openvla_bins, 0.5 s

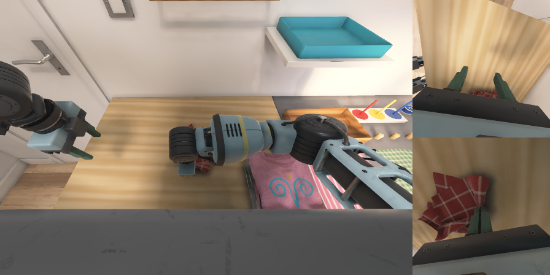R -58 100 550, -1 40 92, 0 92 -40, 2. L -326 20 416, 0 45 89, -1 -89 45, 59. Base. Head 0 55. Camera 533, 0 -57 -82

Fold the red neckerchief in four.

128 133 127 124 128 128 11 128 128 128 128 128 128 137 128 128 128 128 128
